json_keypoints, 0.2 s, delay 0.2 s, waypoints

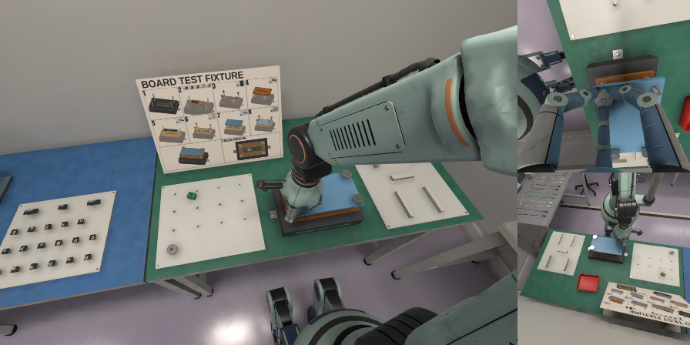R 277 60 114, -1 0 -100, 78 -62 0, 20, tips 0 -18 145, 16 8 145, -16 9 145. Base. Head -10 56. Camera 50 198 643, 55 -10 -83, -17 -98 0
{"arm": {"points": [277.6, 60.8, 234.3, 261.0, 72.9, 114.4, 292.4, 47.8, 114.2], "thumb": [0.0, -18.2, 145.2], "index": [15.7, 8.2, 145.1], "middle": [-15.7, 9.3, 145.1]}, "base": [0.0, 0.0, 0.000], "head": [-0.175, 0.976]}

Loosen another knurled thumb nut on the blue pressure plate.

{"arm": {"points": [276.7, 59.4, 234.8, 262.9, 61.7, 114.9, 289.1, 57.5, 114.8], "thumb": [0.0, 0.1, 135.6], "index": [-7.6, -3.7, 130.0], "middle": [8.8, -4.2, 129.2]}, "base": [-0.7, 0.2, 0.000]}
